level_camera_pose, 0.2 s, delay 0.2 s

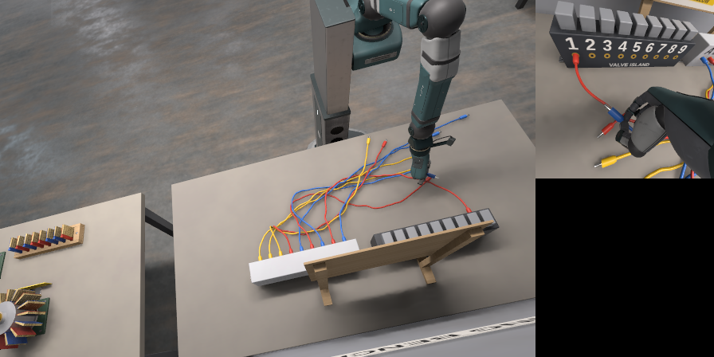R 400 1123 514, 45 88 18, -43 38 -82, 0, tips 18 42 106, 19 57 107, 7 45 63. Base. Camera 2004, -17 89 43, 98 18 0
R600781379545588518457538418000t500500500i500500500m500500500 B500500500

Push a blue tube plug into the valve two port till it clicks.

R605781382554582517442552437000t503515489i502485491
